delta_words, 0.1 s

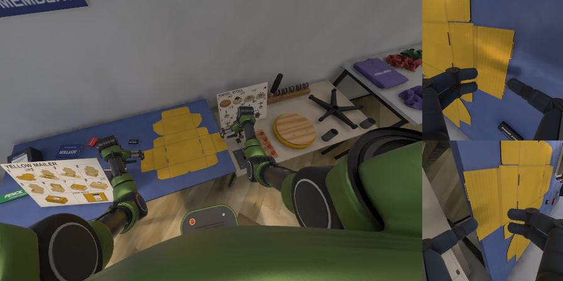R 87 854 502, -67 72 -20, -69 -70 -20, 42, tips 0 -30 130, 12 29 130, -12 29 130. L -435 860 348, 48 87 14, -83 50 -25, 42, tips 0 30 130, 12 -29 131, -12 -29 131. Base. Camera 903, 0 87 49, 100 0 0

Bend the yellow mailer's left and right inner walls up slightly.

R left 2 down 14 close 1t500500500i500500500m500500500 L right 4 down 15 away 1 tipaway 0t500500500i500500500m500500500 B500500500
